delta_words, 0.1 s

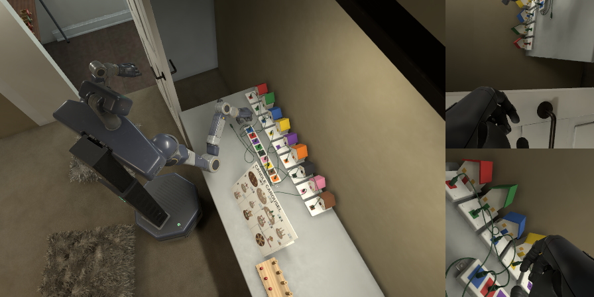R 92 1443 899, 21 96 -17, 85 -10 52, 11, tips 18 28 107, 17 66 108, 7 43 75, -10 40 66, -21 39 59. L -555 1255 1119, 3 77 64, -100 0 5, 12, tips 17 -28 107, 17 -66 108, 6 -43 75, -10 -40 66, -21 -39 59. Base. Camera 1607, -3 89 45, 100 3 0

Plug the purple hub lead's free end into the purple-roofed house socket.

R left 15 down 1 away 6 tipaway 12 cw 1 tipleft 10 open 1t500500500i500500500m500500500r500500500l500500500 L right 0 close 1t500500500i500500500m500499501r500500500l500500500 B500500500
